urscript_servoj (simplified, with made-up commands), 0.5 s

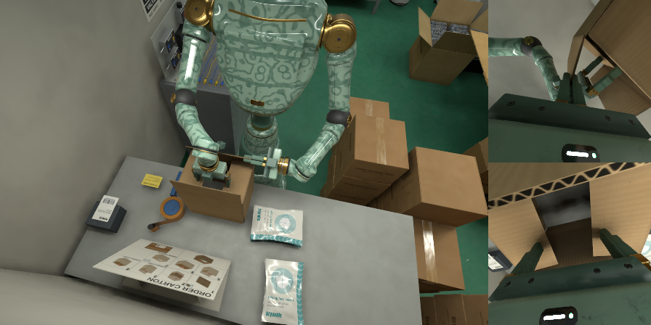R joints 47 8 -45 76 82 -131 87, 498 -87 277, 6 0 -100, -3 100 0, 110. L joints 17 20 -25 89 131 -79 -34, 405 25 342, 0 -100 -5, 90 2 -43, 3. Torso joints 594. Base. Camera 853 147 1148, -46 -14 -87, -26 97 -2
right: servoj([0.8251, 0.1376, -0.7799, 1.3330, 1.4358, -2.2790, 1.5245])
right: rq_move(0)
left: servoj([0.3025, 0.3474, -0.4418, 1.5532, 2.2942, -1.3802, -0.5928])
left: rq_move(248)
set_torso([0.594])
set_base([0.000, 0.000, 0.0000])

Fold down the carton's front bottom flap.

right: servoj([0.8252, 0.1373, -0.7797, 1.3307, 1.4367, -2.2795, 1.5235])
left: servoj([0.4551, 0.3383, -0.5799, 1.2458, 2.4923, -1.4195, -0.1545])
left: rq_move(255)
set_base([0.000, 0.000, -0.0002])
